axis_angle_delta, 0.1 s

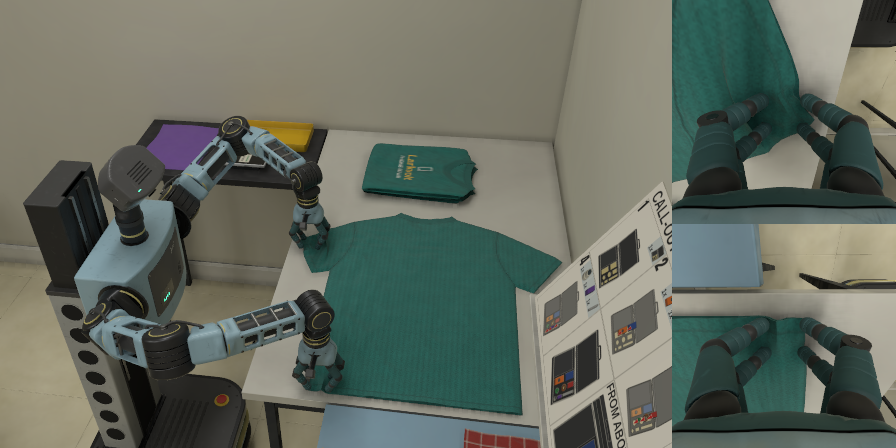R 541 -218 16, 1 0 -100, -100 0 -1, 30, tips 19 -23 130, 19 24 131, -19 24 131, -19 -23 130. L 429 277 15, 1 0 -100, -100 0 -1, 32, tips 18 25 131, 19 -23 131, -19 -22 130, -19 23 130. Base. Camera 768 -1241 1270, -14 78 -61, 99 15 -3

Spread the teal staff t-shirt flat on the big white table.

right position: 0.1 0.0 -0.3; rotation: 0.25 0.97 0.01 0.3; gripper: 2.8; thumb: 0.0 0.2 0.0; index: 0.0 -0.4 0.0; middle: 0.0 -0.5 -0.1; ring: 0.0 0.4 0.0
left position: 0.1 0.0 -0.3; rotation: -0.32 0.94 0.11 0.3; gripper: 2.8; thumb: 0.0 -0.4 -0.1; index: 0.0 0.4 0.0; middle: 0.0 0.3 0.0; ring: 0.0 -0.4 0.0
base: 0.0 0.0 0.0
